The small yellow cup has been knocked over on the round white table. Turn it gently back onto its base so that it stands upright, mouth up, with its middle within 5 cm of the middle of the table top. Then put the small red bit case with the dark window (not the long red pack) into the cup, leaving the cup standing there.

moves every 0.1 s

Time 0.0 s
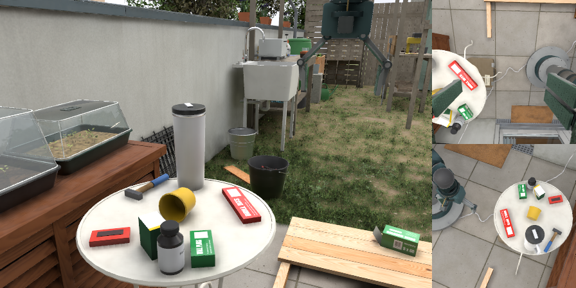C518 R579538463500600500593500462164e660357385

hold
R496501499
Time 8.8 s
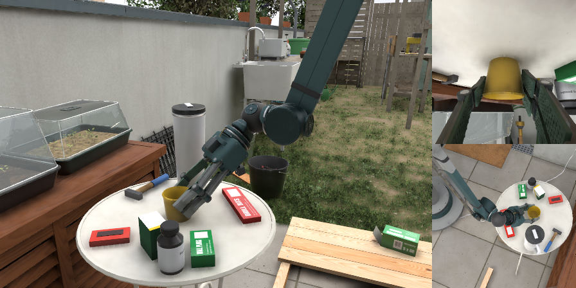C518 R476607449432565466545500411074e585429434

hold
R500501500501500500500
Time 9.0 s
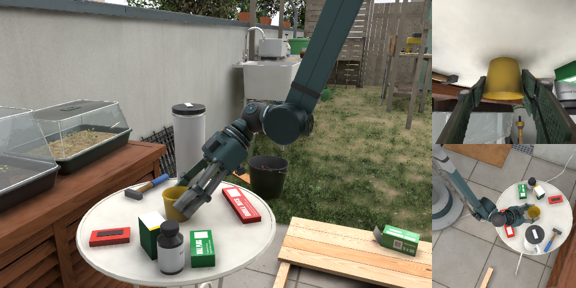C518 R476607449432565466545500411074e585429434

hold
hold
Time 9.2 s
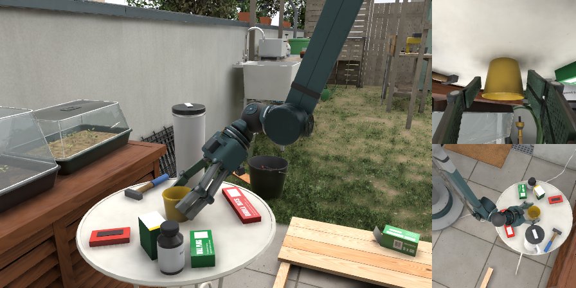C518 R476607449432565466545501411104e584429433

hold
hold
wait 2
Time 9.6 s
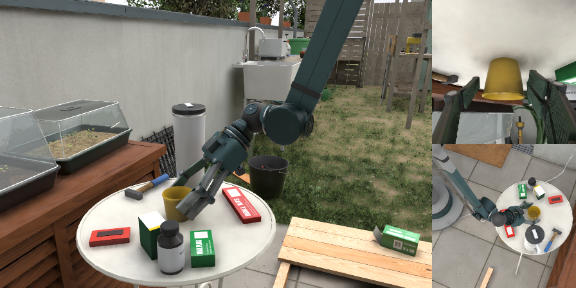C518 R476607449432565466545501411104e584429433

R500494500500501498500
R500487500501501495500
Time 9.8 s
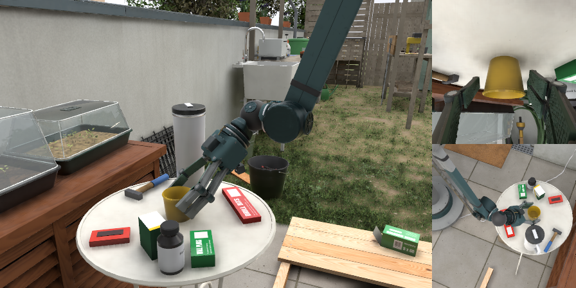C518 R476605449433567467545500410104e585428433

R500477499503502491500
R498471499504504488500
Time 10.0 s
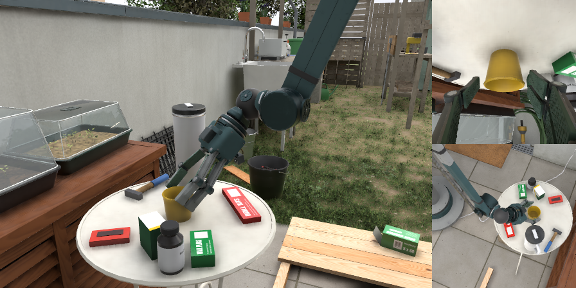C518 R476600449438573469543498410104e587421429

R494468496505504485500
R488469494506505483500
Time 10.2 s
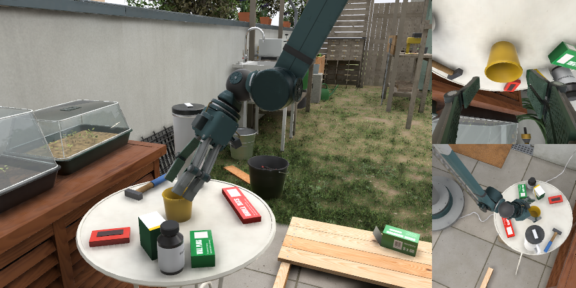C518 R474593448447581474540497409104e589412422

R481474489507505483500
R474481486507505484496
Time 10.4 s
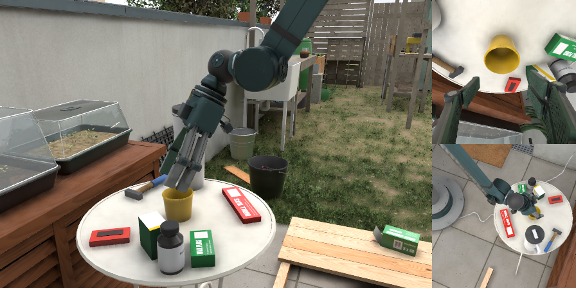C518 R470587446458588480537496407104e590407414

R467489482507506484500
R462495479506506484489
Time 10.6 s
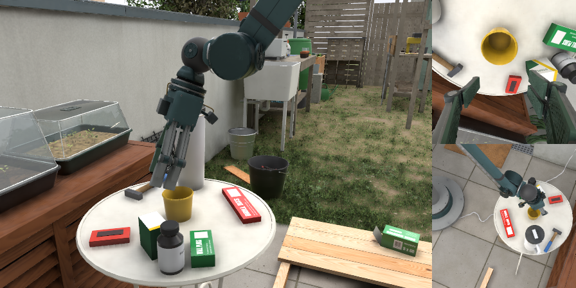C518 R462585441469594486532496405103e587406407

R458501477506505484500
R456507476506505484489
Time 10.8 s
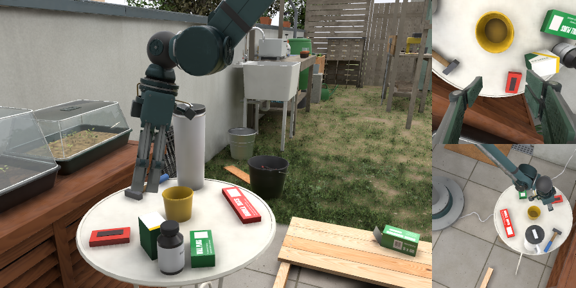C518 R453586436482598490528496404089e580411401

R456511474506505484500
R456516476506504485492
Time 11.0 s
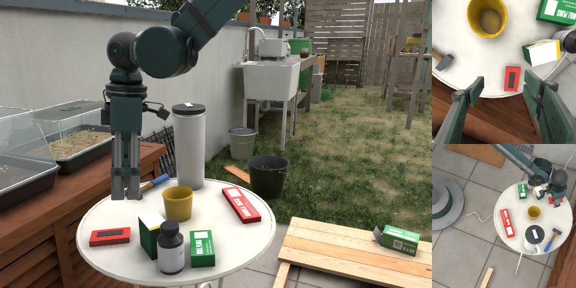C518 R443588430495600495524497403082e571420396

R460519477506504487500
R464522479505503489495
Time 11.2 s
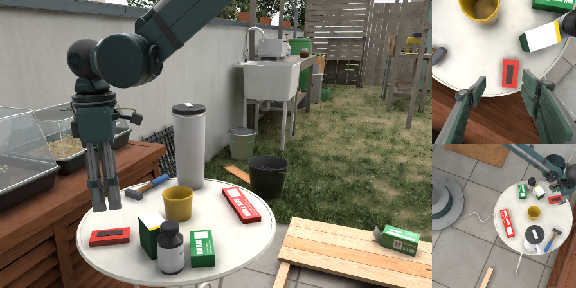C518 R435593425506600500521498402075e563432392

R469524482503502492500
R473527485502502495500
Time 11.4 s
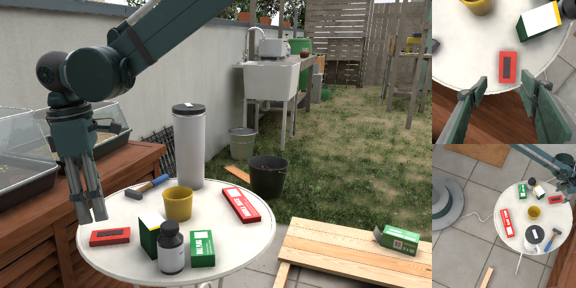C518 R428598422513599502519499402073e556445389

R481524489501501498500
R489519493
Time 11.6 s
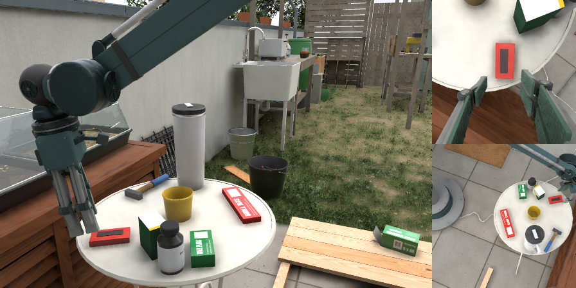C518 R425603419515599503519500402073e552455387

R496510498500500502500
hold
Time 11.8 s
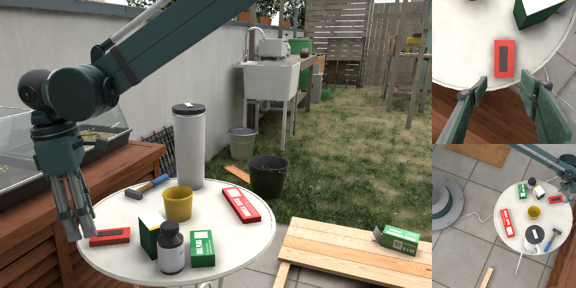C518 R424605419514599503519500402073e551458387

R500500500
hold
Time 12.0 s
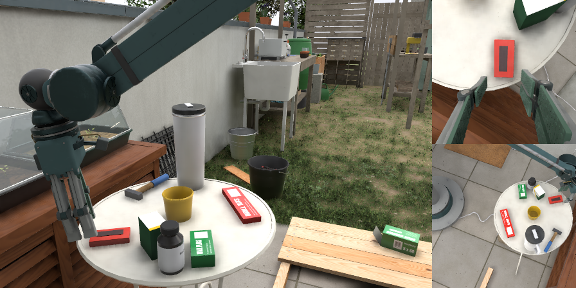C518 R424605419514599503519500402073e551457387

hold
R500504501
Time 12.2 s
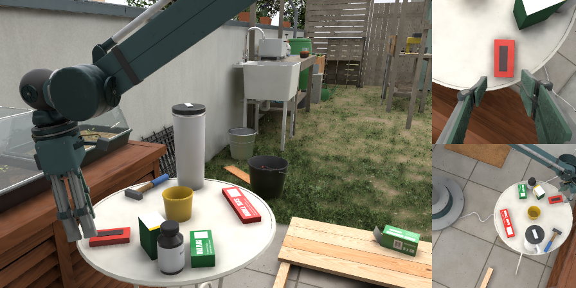C518 R424605419514599502519500402073e551457387

R501509501
R502513500
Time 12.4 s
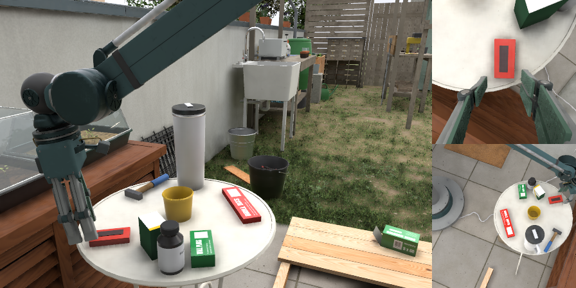C518 R424607419514599502519500402073e551458387

R503516500500500500469
R502514500
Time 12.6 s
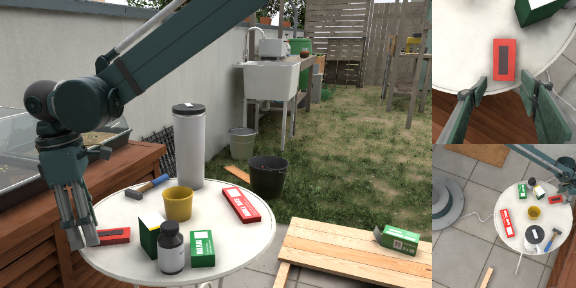C518 R425610419513599502519500402073e550460387

R501507501
R500502500
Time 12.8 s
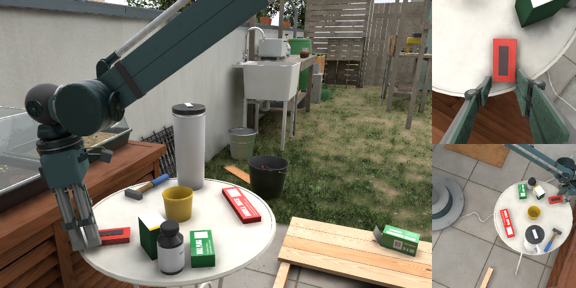C518 R425612419513599502519500402047e550461387

hold
hold
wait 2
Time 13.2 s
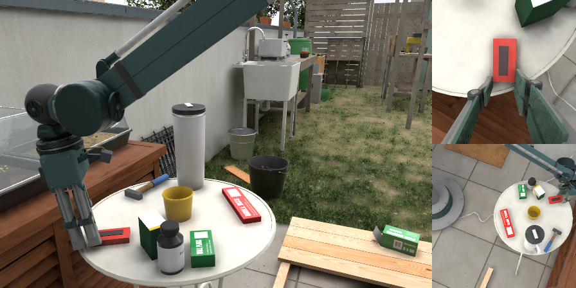C518 R425612419513599502519500402047e550461387

R500498500500500502500
R501496501499500505500
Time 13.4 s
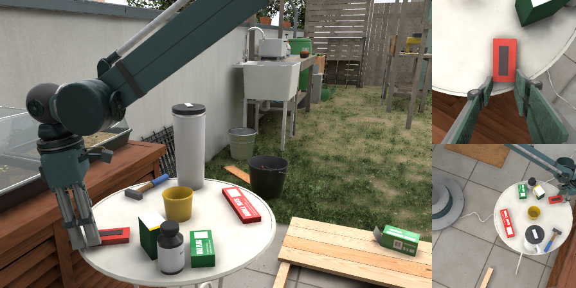C518 R425611419511599502519500402047e550460387

R502493501498500509500
R501489502497499512500
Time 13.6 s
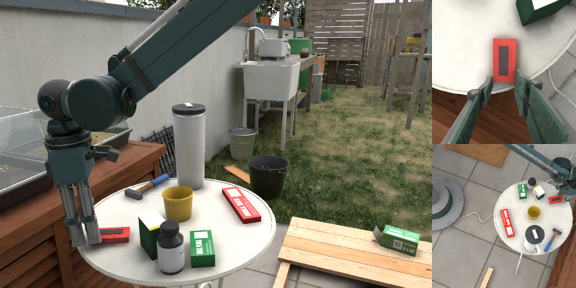C518 R425610419503600501519500402047e553454388

R503485502497499515500
R504483503496499517500
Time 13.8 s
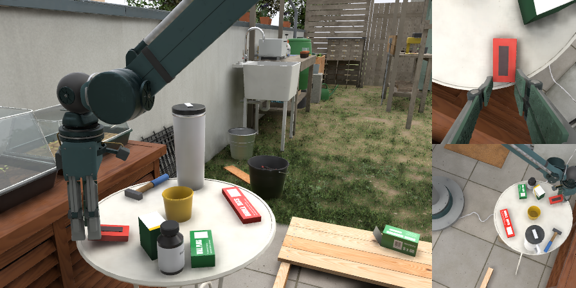C518 R426607420491600498520500402047e556444389

R507482504496499518500
R509482506495499517500
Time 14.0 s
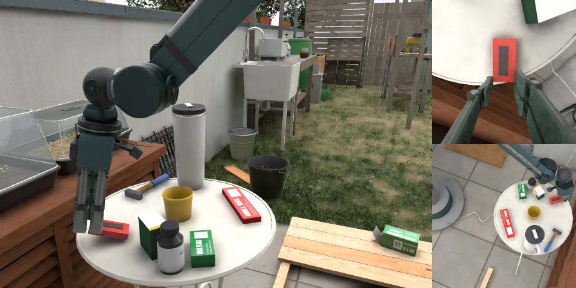C518 R428603421477597495521500402047e561435391

R511481506495499517500
R513482508495499517500
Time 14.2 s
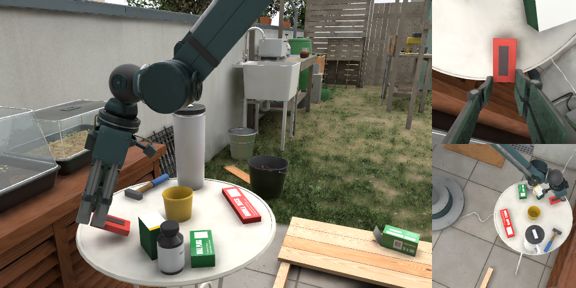C518 R430598422464593491521499402047e566427394

R515482510495499517500
R517481511494499517500
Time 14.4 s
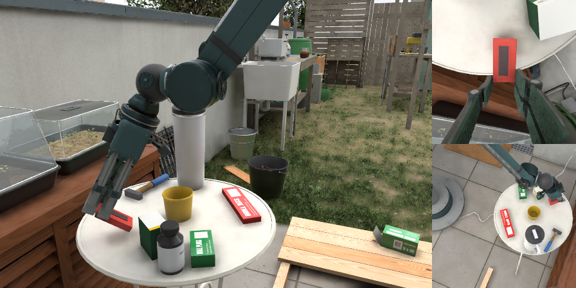C518 R433594425452587488522498402047e571421397

R519481512494498517500
R522480514494498517500
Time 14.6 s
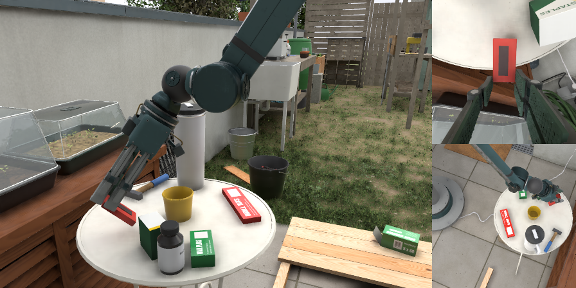C518 R438590428440578483524497403047e575417401

R525480516494498517500
R529480518494498517500
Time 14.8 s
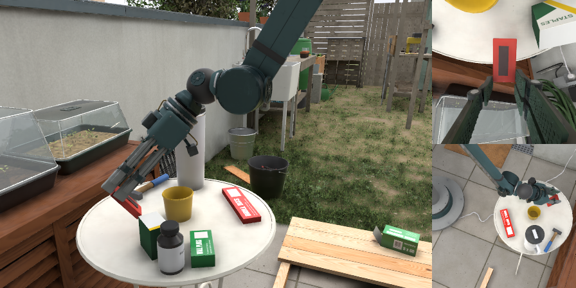C518 R444585431430569480525496403047e579414406

R531481521494497517500
R534481522493496516500
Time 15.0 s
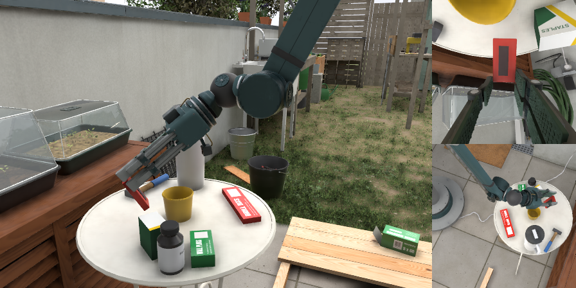C518 R451581436422558476527496404047e583413413

R537482524493496515500
R539484525494496514500
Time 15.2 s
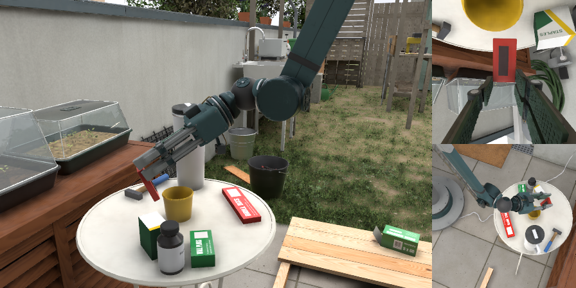C518 R460576442417548471529494405047e587413420

R536489523495497511500
R530494519496497507500
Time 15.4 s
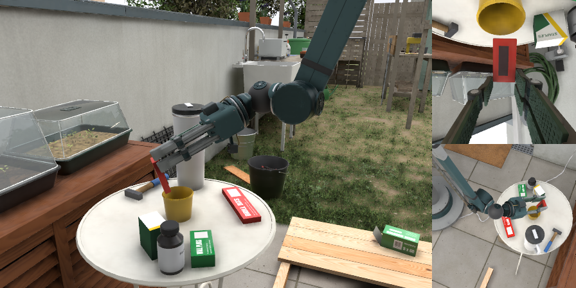C518 R468574447414540469531493405047e591415427

R521498513497497504500
R513500508
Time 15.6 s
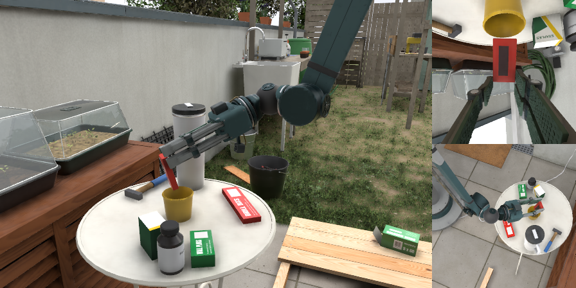C518 R472573449414537466533492406047e593416431

R505502503
hold
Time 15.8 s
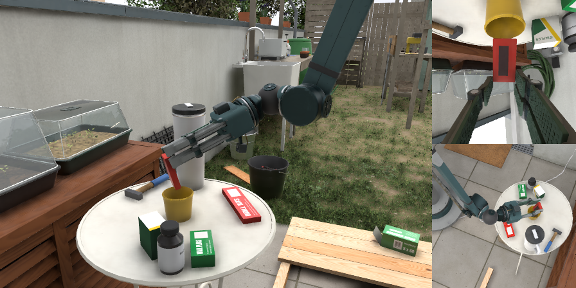C518 R473574450414537466534492406047e593416433

R499501500
hold
